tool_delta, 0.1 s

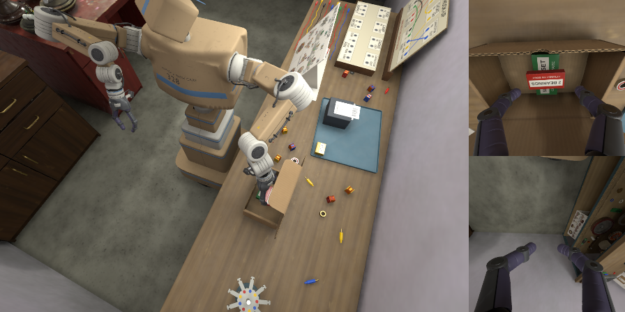R -483 829 543, -3 91 -42, 94 -11 -32, 35, tips 0 -26 146, 0 25 147. L 118 902 278, 23 97 -11, 42 0 91, 91, tips 0 55 146, 0 -52 147. Base. Camera 1785, -2 90 44, 100 3 0

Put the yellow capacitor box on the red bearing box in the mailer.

R500500500500500500499t500501500i500500500 L502528472500500500499t500499500i500499500 B500500500
